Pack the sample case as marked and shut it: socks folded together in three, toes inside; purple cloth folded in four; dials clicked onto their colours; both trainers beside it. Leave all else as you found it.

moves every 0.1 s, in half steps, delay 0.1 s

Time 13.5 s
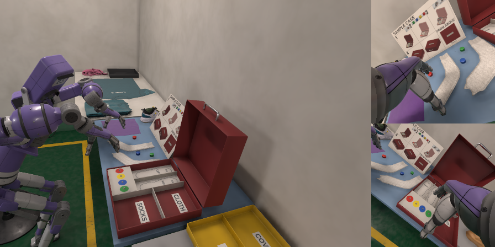C527 R427649459500600500586500551096t515488623i521606624m504606625r487607622e342613412 L412674557500600500414500449096t515512623i521394624m504394625r487393622e355631611

hold
R500496500 L500496500
R500490500e504502494 L500488500e504508498
R499480498e508496488 L500478500e504510498
R499468498e507486486 L499470498e503502497
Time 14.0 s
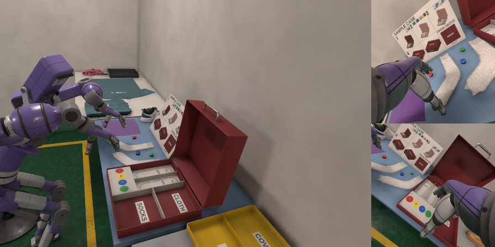C527 R427647459500600500586500551096t515488623i521606624m504606625r487607622e343613410 L412672557500600500414500449096t515512623i521394624m504394625r487393622e355632611

R500460500e508476488 L499460498e500490496
R498452501e509472490 L500452500e500482494
R500444500e510470492 L500444500e500478494
R500452500e508470492 L500452500502500499500e500478494
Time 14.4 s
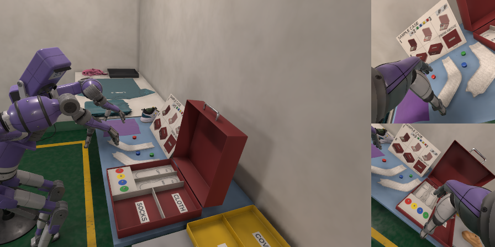C527 R426637459500600500586500551096t515488623i521606624m504606625r487607622e345607408 L411662557500600500414500449096t515512623i521394624m504394625r487393622e355628610

R500460500e504470494 L500460500e498476494
R500462500e504470494 L500460500e498474496
R500460500502500499500e504470494 L500460500e497474497
R500456500e504468494 L500458500e496472495
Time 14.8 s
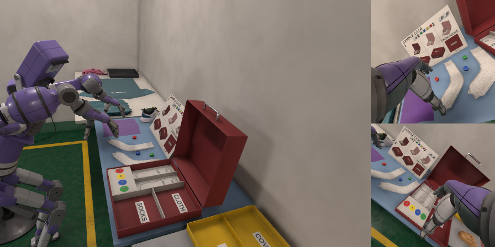C527 R426628459500600501586499551096t515488623i521606624m504606625r487607622e346601407 L412653557501600500414501449096t515512623i521394624m504394625r487393622e355623609

R500460500e504468494 L500460500e497472497
R500456500e507464495 L500456500e498470494
R500456500e507464495 L500456500e496468495
R500456500499500498500e505464496 L500456500499500498500e496468495
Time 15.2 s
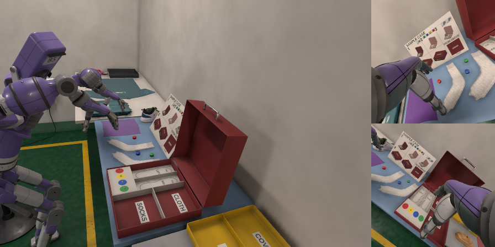C527 R426619459501600501586499551096t515488623i521606624m504606625r487607622e347594406 L411644557500600500414501449096t515512623i521394624m504394625r487393622e354617608

R500460500e505466496 L500458500e496470495
R500460500e504466494 L500460500e496470495
R500458500e506464493 L500458500e495466493
R500452500e506460493 L500452500e494462492
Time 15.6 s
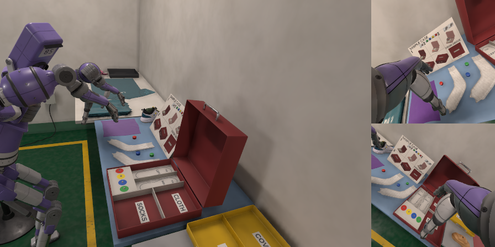C527 R426610459501600501586498551096t515488623i521606624m504606625r487607622e348586405 L412635557501600500414501449096t515512623i521394624m504394625r487393622e353610607

R500452500e507460495 L500452500e494464492
R500456500e506462493 L500456500e494466492
R498458501e506462493 L500458500e492466490
R500458500e505462491 L500458500e490466491
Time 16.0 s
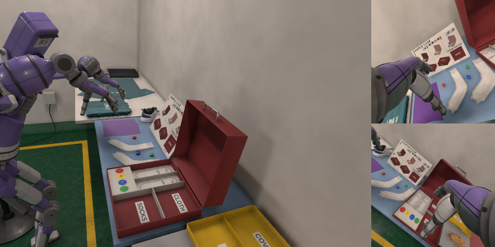C527 R426600459501600501586498551096t515488623i521606624m504606625r487607622e349578404 L411625557501600500414501449096t515512623i521394624m504394625r487393622e352602605

R500458500e508462492 L500458500e489468489
R500462500e508464492 L500462500e488470488
R500468500e507464491 L500470500e486476486
R503478501e507468491 L500480500e484482487
